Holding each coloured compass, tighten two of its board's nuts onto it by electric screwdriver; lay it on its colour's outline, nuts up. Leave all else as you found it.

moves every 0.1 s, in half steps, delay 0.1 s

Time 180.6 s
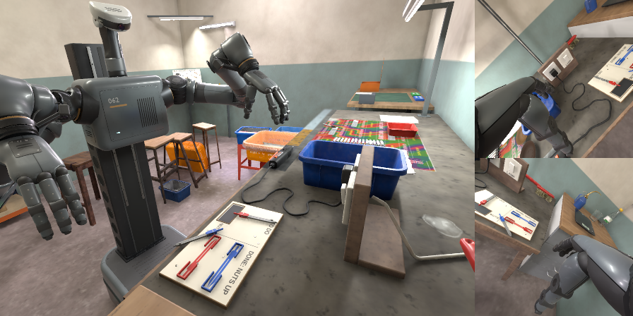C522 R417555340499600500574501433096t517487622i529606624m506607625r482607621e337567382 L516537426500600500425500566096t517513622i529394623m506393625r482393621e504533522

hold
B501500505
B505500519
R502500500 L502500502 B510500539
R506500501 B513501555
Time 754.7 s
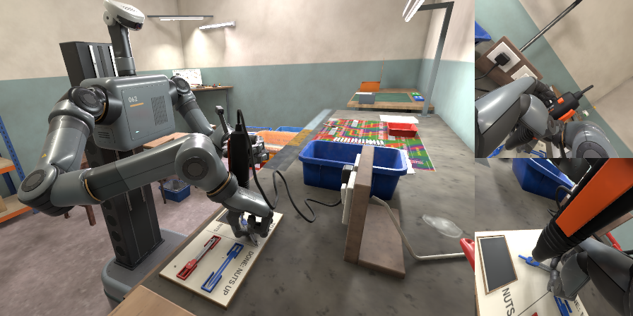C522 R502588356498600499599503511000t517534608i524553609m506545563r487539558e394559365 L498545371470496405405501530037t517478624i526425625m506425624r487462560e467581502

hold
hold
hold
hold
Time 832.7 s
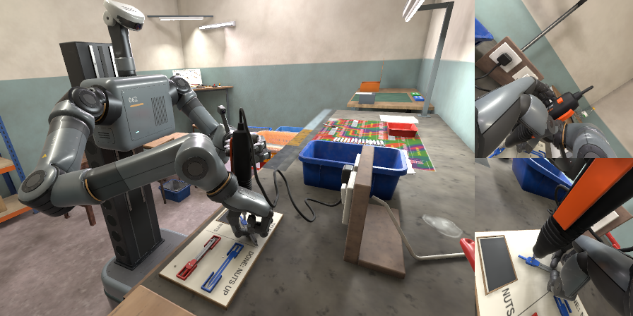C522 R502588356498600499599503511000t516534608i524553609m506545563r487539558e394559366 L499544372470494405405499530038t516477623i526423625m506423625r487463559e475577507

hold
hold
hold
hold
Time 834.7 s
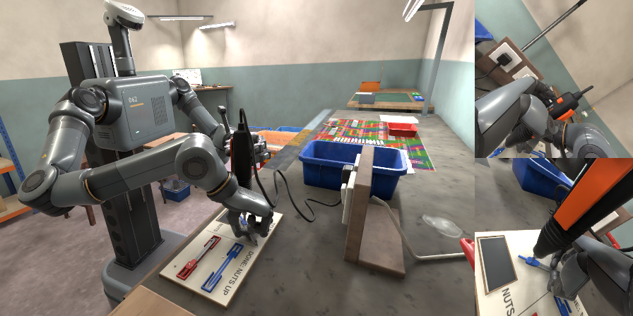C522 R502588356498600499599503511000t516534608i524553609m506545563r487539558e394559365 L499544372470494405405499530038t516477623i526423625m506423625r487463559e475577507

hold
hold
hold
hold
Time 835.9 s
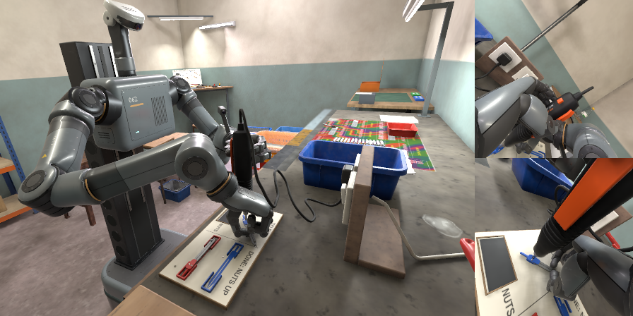C522 R502587356498600499599502511000t517533609i524553609m506545563r487539558e394559365 L500544372470494405405500530038t515477623i526423625m506423624r487463559e474577507

hold
hold
hold
hold
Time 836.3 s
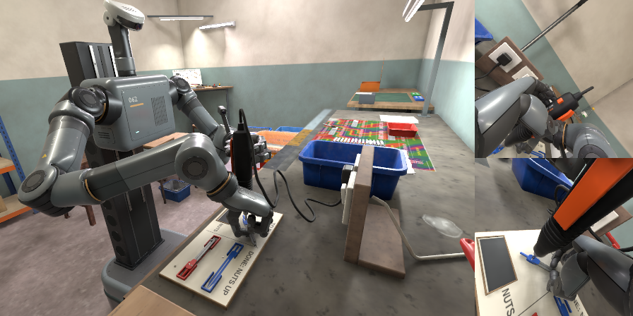C522 R502587356498600499599502511000t517533609i524553609m506545563r487539558e394559365 L500544372470494405405500530038t515477623i526423625m506423624r487463559e474577507

hold
hold
L500496502
hold
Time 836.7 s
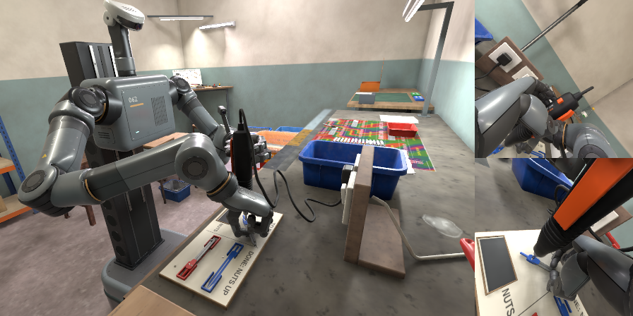C522 R502587356498600499599502511000t517533609i524553609m506545563r487539558e394559365 L500544372470494405405500530038t515477623i526423625m506423624r487463559e475577507

hold
L500498500
hold
hold
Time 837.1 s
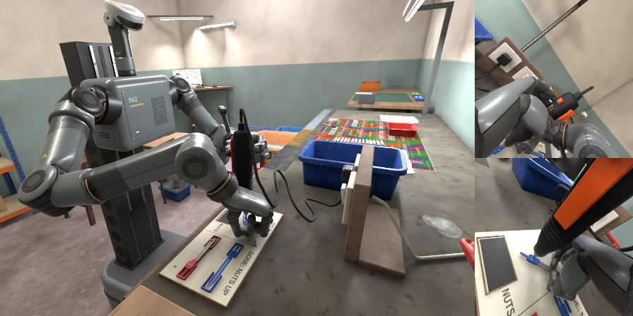C522 R502587356498600499599502511000t517533609i524553609m506545563r487539558e394559365 L500544372470494405405500530038t515477623i526423625m506423624r487463559e475577507

hold
hold
hold
hold
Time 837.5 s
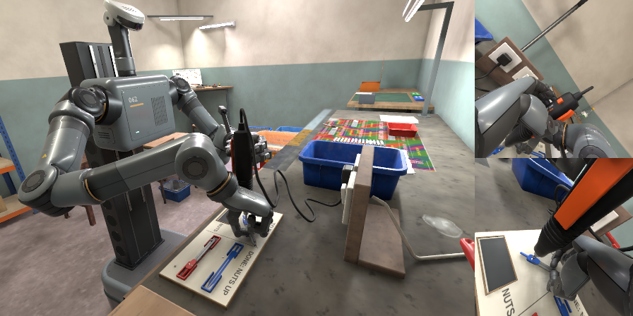C522 R502587356498600499599502511000t517533609i524553609m506545563r487539558e394559366 L500544372470494405405500530038t515477623i526423625m506423624r487463559e475577507

hold
hold
hold
hold
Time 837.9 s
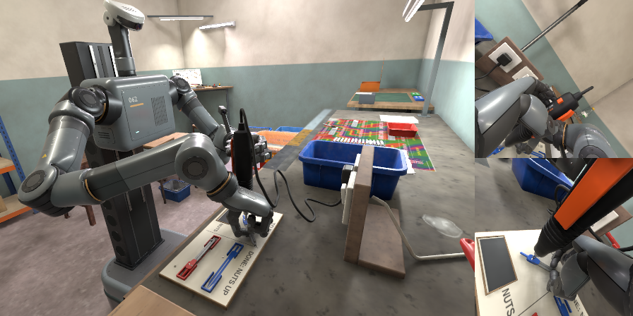C522 R502587356498600499599502511000t517533609i524553609m506545563r487539558e394559366 L500544372470494405405500530038t515477623i526423625m506423624r487463559e475577507

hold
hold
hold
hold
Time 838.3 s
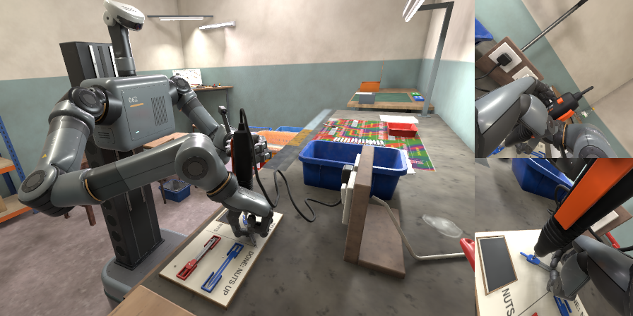C522 R502587356498600499599502511000t517533609i524553609m506545563r487539558e394559366 L500544372470494405405500530038t515477623i526423625m506423624r487463559e475577507

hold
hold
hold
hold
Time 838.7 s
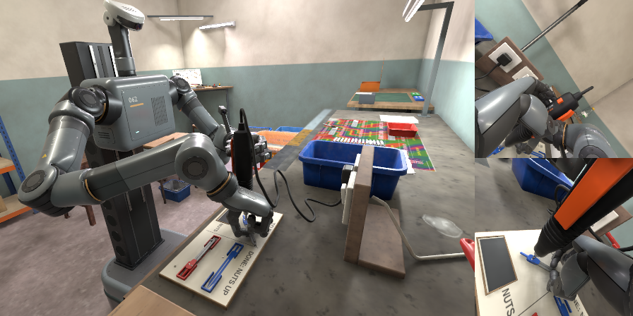C522 R502587356498600499599502511000t517533609i524553609m506545563r487539558e394559366 L500544372470494405405500530038t515477623i526423625m506423624r487463559e475577507

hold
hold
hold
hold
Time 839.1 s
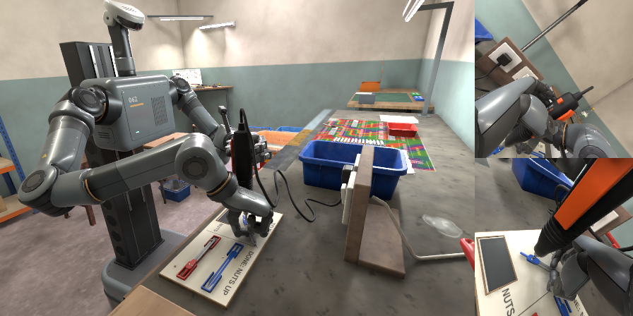C522 R502587356498600499599502511000t517533609i524553609m506545563r487539558e394559366 L500544372470494405405500530038t515477623i526423625m506423624r487463559e475577507

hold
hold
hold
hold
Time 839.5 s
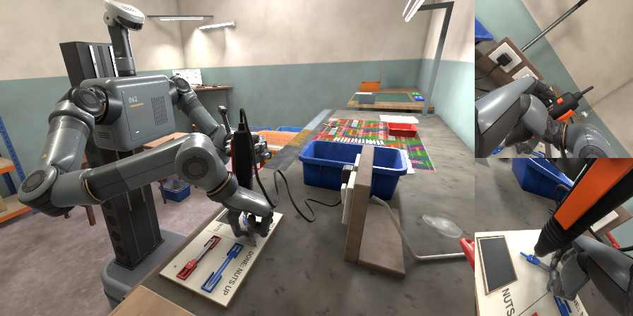C522 R502587356498600499599502511000t517533609i524553609m506545563r487539558e394559366 L500544372470494405405500530038t515477623i526423625m506423624r487463559e475577507

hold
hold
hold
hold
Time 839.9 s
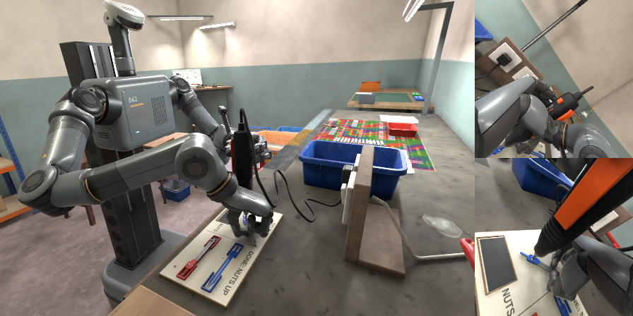C522 R502587356498600499599502511000t517533609i524553609m506545563r487539558e394559366 L500544372470494405405500530038t515477623i526423625m506423624r487463559e475577507

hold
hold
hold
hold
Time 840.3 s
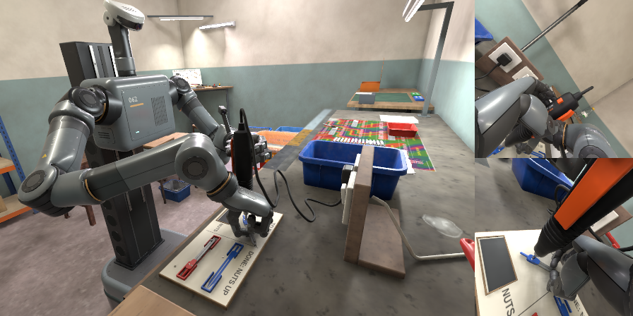C522 R502587356498600499599502511000t517533609i524553609m506545563r487539558e394559366 L500544372470494405405500530038t515477623i526423625m506423624r487463559e475577507

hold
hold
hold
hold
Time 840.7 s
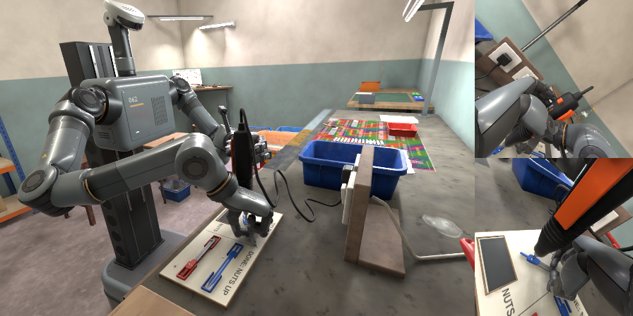C522 R502587356498600499599502511000t517533609i524553609m506545563r487539558e394559366 L500544372470494405405500530038t515477623i526423625m506423624r487463559e475577507

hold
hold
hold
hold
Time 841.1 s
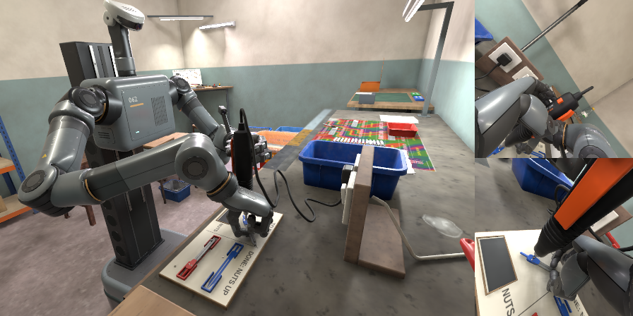C522 R502587356498600499599502511000t517533609i524553609m506545563r487539558e394559366 L500544372470494405405500530038t515477623i526423625m506423624r487463559e475577507

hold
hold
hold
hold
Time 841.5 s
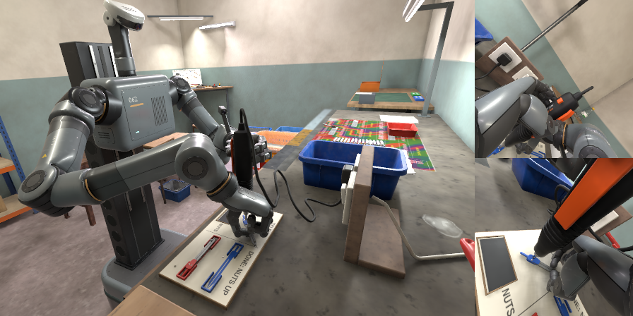C522 R502587356498600499599502511000t517533609i524553609m506545563r487539558e394559366 L500544372470494405405500530038t515477623i526423625m506423624r487463559e475577507

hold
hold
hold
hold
